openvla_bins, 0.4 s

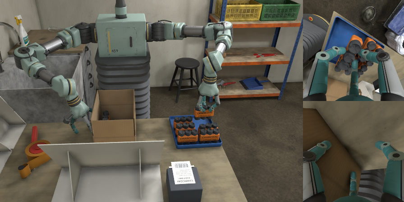R -308 130 1296, 30 80 51, -52 -31 79, 120, tips 0 -68 146, 58 34 147, -59 34 146. L 268 36 1295, -1 85 52, 91 22 -36, 31, tips 0 21 145, 26 -15 147, -18 -6 143. Base. Camera 1695, 0 -85 -53

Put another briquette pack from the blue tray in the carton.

128 128 128 128 128 128 216 128 128 128 128 128 128 128 128 128 64 92 107 124 174 162 27 128 127 128 128 128 128 128 127 128 128 128 128
